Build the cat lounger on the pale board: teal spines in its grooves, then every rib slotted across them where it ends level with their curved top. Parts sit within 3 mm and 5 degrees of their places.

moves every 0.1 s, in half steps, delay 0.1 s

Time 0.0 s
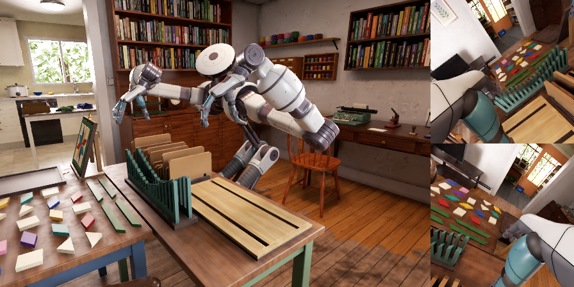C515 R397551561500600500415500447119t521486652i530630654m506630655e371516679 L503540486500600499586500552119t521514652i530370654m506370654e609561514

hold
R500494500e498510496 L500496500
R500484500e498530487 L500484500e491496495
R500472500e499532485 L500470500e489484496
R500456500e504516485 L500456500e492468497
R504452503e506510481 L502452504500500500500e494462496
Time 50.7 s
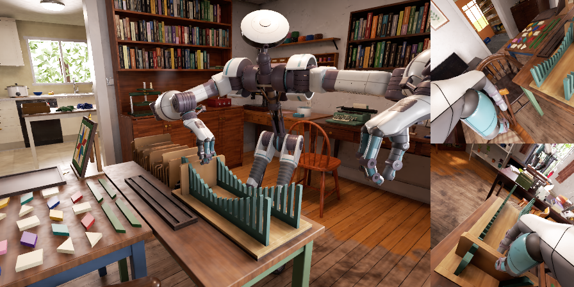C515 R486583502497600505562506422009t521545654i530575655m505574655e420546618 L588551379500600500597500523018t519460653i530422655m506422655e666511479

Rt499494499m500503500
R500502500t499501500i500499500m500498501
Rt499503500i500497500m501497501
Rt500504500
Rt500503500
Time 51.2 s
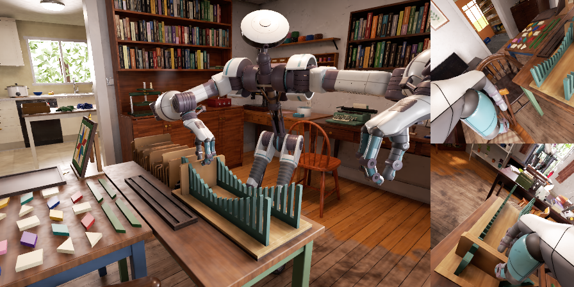C515 R486583502497600505562506422023t519537653i530581655m505580655e420546618 L588551379500600500597500523018t519460653i530422655m506422655e666511479

hold
hold
R500482500
R499462503
R495442507
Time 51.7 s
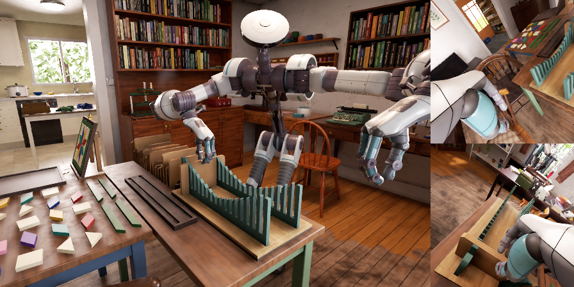C515 R486581502497600505562506422019t519540653i530579655m506579655e420546618 L588551379500600500597500523018t519460653i530422655m506422655e666511479

R485432519
R470428539499500498500
R455434558497500499500e472462565
R442454573496502497500e472468592
R435476581496504496500e478480609
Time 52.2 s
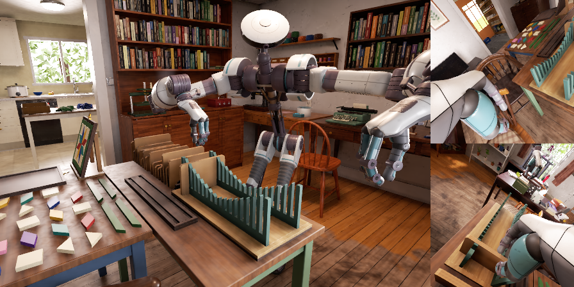C515 R479564512497600503562504422019t519540653i530579655m506579655e415538625 L588551379500600500597500523018t519460653i530422655m506422655e666511479

R434502584496502496500e485490619
R439524579496502497500e493492617
R451540564
R463546547
R479542526502500499500
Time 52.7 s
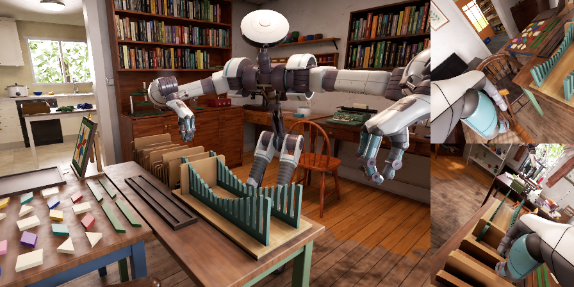C515 R463569533499600499560500420019t519540653i530579655m506579655e413535658 L588551380500600500597500523018t519460653i530422655m506422655e666511479

R491532509
R496520502
hold
hold
hold
R501510502
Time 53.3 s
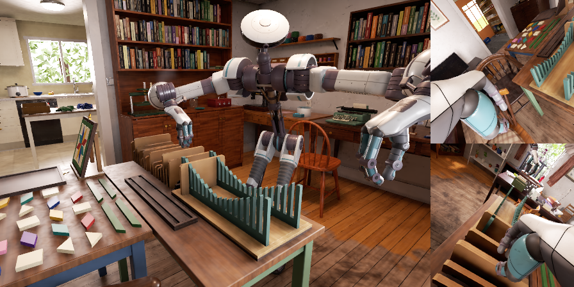C515 R462574534500600500560500420019t519540653i530579655m506579655e413536661 L588551379500600500597500523018t519460653i530422655m506422655e666511479

R501520502
R499526503
R499528503
R501528502
R500522500
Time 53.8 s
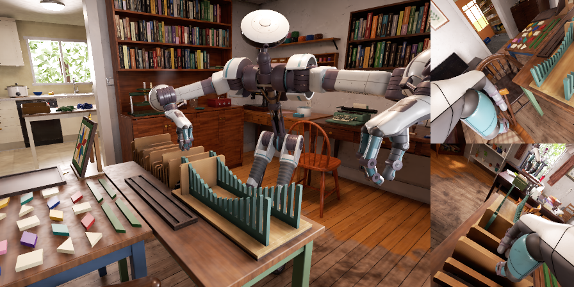C515 R462579535500600500560500420019t519540653i530579655m506579655e414538662 L588551379500600500597500523018t519460653i530422655m506422655e666511479

R499512498
hold
hold
hold
Rt500508500i500494500m500494500
hold
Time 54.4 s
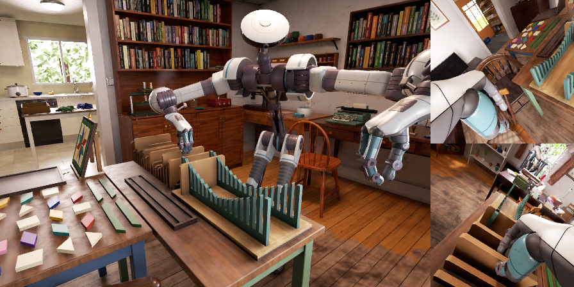C515 R462582535500600500560500420018t519540653i530579655m506579655e414539662 L588551379500600500597500523018t519460653i530422655m506422655e666511479

hold
Rt501505499i500496500m500496499
Rt501508498i500495499m500495498
Rt502511496i499493498m500493497
Rt502512496i499492497m500492496
Rt502513496i499491497m500491496
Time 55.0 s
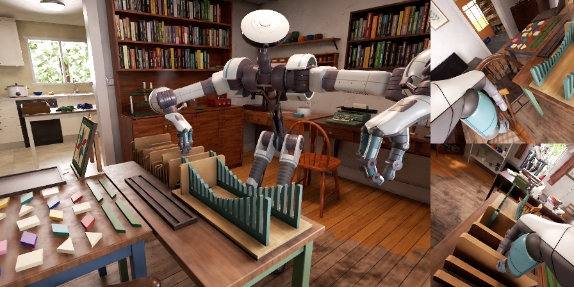C515 R462582535500600500560500420008t519545654i530574655m506574655e414539662 L588551379500600500597500523018t519460653i530422655m506422655e666511479

Rt503516495i500491497m500491496
hold
hold
R500484500
R500466500
R500448500
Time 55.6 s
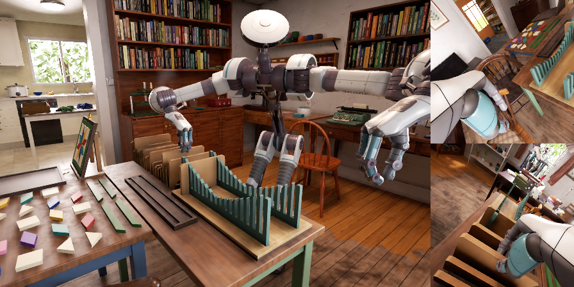C515 R462580535500600500560500420008t519545654i530573655m505573654e414539662 L588551379500600500597500523018t519460653i530422655m506422655e666511479

R500436500e491472491
R500416500
R502404499
R507402492
R514408482
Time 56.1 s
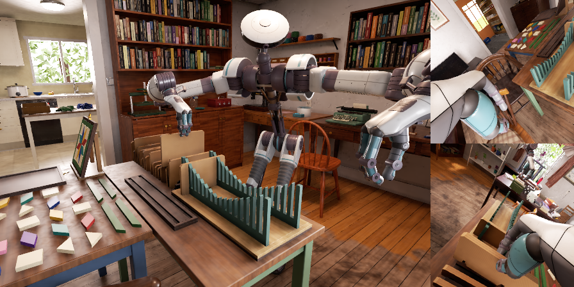C515 R462559535500600500560500420008t519545654i530573655m505572654e412532659 L588551379500600500597500523018t519460653i530422655m506422655e666511479

R527418464e492474435
R539424447
R547430437
R549436436
R543452443499502498500
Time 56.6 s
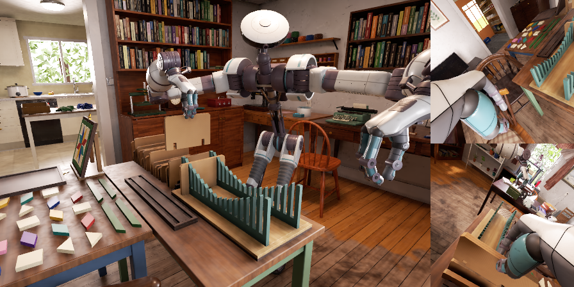C515 R471538523500600500561500420008t519545654i530573655m505572654e410526640 L588551379500600500597500523018t519460653i530422655m506422655e666511479

R540472449
R538498450
R537520453e513504449
R523530466
R512528483
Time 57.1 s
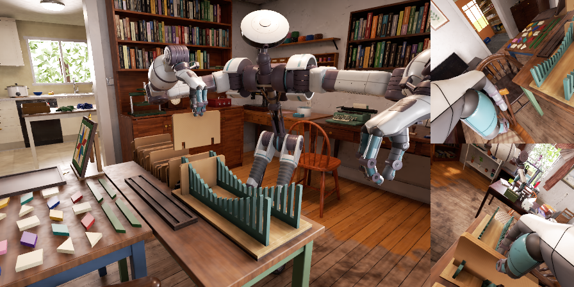C515 R481536509500600500560500420008t519545654i530573655m505572654e413524621 L588551379500600500597500523018t519460653i530422655m506422655e666511479

R504518496
hold
hold
hold
R500510500502494499500
